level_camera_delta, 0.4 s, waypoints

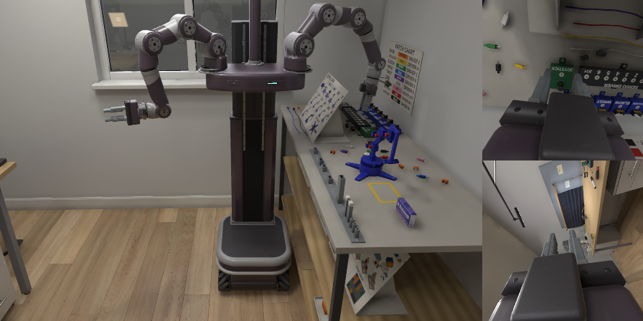R -542 475 1462, -94 0 -35, 3 100 -8, 26. L 622 570 1865, -15 99 1, 7 0 100, 44. Base. Camera 725, 0 42 91, 100 1 0

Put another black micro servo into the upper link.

R499499505499500500500 L500500504500500500500 B404489499
